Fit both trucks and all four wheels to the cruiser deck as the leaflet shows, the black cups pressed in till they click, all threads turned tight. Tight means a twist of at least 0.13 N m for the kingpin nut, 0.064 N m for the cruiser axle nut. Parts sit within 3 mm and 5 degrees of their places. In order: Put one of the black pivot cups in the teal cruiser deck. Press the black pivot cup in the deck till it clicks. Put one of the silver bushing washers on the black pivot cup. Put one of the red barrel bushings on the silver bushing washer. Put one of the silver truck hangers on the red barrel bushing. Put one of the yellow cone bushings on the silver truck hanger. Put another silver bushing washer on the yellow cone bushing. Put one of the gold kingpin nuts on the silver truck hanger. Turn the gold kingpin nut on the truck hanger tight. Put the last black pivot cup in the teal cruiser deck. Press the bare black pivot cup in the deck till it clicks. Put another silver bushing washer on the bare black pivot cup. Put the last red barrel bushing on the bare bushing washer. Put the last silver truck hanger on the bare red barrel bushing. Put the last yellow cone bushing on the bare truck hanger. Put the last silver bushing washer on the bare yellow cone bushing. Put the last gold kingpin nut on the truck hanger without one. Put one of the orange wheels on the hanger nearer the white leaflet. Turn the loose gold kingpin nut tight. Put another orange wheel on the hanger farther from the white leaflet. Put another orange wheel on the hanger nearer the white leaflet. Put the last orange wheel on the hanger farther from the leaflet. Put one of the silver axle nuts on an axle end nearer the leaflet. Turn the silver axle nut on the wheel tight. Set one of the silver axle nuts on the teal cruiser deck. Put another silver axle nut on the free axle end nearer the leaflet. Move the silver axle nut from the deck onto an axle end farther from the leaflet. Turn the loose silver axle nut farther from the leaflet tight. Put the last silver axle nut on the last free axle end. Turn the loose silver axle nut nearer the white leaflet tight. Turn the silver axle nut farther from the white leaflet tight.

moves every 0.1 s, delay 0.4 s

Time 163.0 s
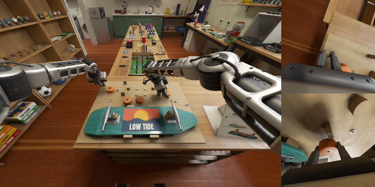C545 R545605360557582494510500599053e556532310 L434609385495593537599500513016e409535300 E500545

L528479444498483500500
L528482443499483500500
L529485443500483500500
L530488442500483500500e514489508
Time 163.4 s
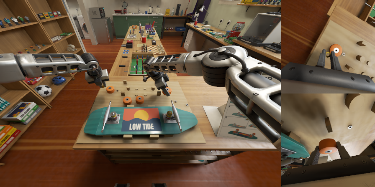C545 R545602359557582494511500599053e556531310 L443597367490593536595499530016e402526296 E500545

L530492442500483501500e519490512
L529497444500484501500e524495515
L524503455500489500500
L516506469500495500500
